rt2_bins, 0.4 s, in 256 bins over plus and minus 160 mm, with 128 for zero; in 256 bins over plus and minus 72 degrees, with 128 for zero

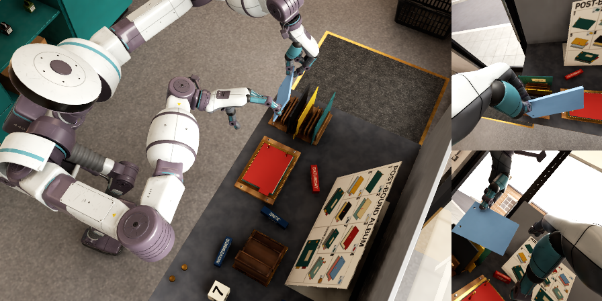R 714 126 1117, 66 -2 -75, 74 18 65, 119, tips 21 -22 147, 30 137 151, 6 140 150. L 789 321 1128, -25 -25 -94, -92 -24 31, 0, tips 21 -49 152, 25 -68 154, 9 -56 79. Base. Camera 845 -683 2372, -14 47 -87, 97 25 -1

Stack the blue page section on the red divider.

0 129 161 139 120 105 142 0 128 128 128 128 128 128 128 128 128 130 102 124 118 144 143 255 128 128 128 128 128 128 128 128 128 128 128 128
